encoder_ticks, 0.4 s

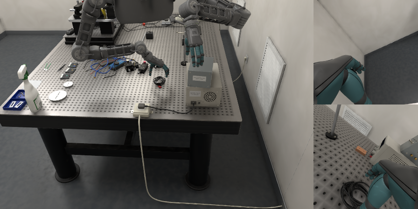R joints -1 32 -88 124 -8 -56 15, 61 59 65, 0 -1 -100, 25 97 -1, 93, tips 15 -7 124, 21 100 126, 4 101 125, -13 101 122. L joints 56 47 -57 131 41 -97 67, 467 137 369, 0 0 -100, -100 0 0, 96, tips 15 12 123, 21 -106 124, 4 -106 125, -13 -107 122. Torso joints 481. Base. Camera 1498 -230 941, -78 15 -61, 21 98 -4
2042,2415,1048,3454,1953,1410,2221,93,15,-7,124,21,100,126,4,101,125,-13,101,122,2684,2581,1399,3540,2512,944,2808,96,15,12,123,21,-106,124,4,-106,125,-13,-107,122,481,0,0,2048

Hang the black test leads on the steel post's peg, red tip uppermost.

2037,2407,1054,3374,1941,1487,2231,91,15,-6,124,21,100,126,4,100,125,-13,101,122,2684,2581,1399,3540,2512,944,2808,96,15,12,123,21,-106,124,4,-106,125,-13,-107,122,481,0,0,2048
